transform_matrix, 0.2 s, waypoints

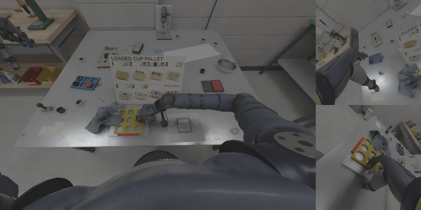R 373 2 765, 1 3 -100, 19 98 3, 58, tips 15 14 125, 24 87 125, 7 86 125, -10 40 66, -22 39 60. L 505 346 1153, 0 0 -100, -100 0 0, 96, tips 15 12 123, 21 -106 124, 4 -106 125, -13 -107 122, -28 -104 102. Base. Camera 116 -11 1357, 51 -10 -86, -19 -98 0
right matrix: -0.982 0.188 0.015 0.373 0.188 0.982 0.027 0.002 -0.009 0.029 -1.000 0.765; gripper: 0.058; thumb: 0.015 0.014 0.125; index: 0.024 0.087 0.125; middle: 0.007 0.086 0.125; ring: -0.010 0.040 0.066; little: -0.022 0.039 0.060
left matrix: 0.000 -1.000 0.000 0.505 -1.000 0.000 -0.002 0.346 0.002 0.000 -1.000 1.153; gripper: 0.096; thumb: 0.015 0.012 0.123; index: 0.021 -0.106 0.124; middle: 0.004 -0.106 0.125; ring: -0.013 -0.107 0.122; little: -0.028 -0.104 0.102
base: 0.000 0.000 0.000

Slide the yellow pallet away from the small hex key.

right matrix: -0.982 0.189 0.005 0.369 0.189 0.982 0.005 -0.016 -0.004 0.006 -1.000 0.758; gripper: 0.049; index: 0.023 0.077 0.125; middle: 0.006 0.077 0.125; ring: -0.010 0.041 0.066; little: -0.021 0.039 0.059
left matrix: 0.000 -1.000 0.000 0.505 -1.000 0.000 0.000 0.344 0.000 0.000 -1.000 1.154
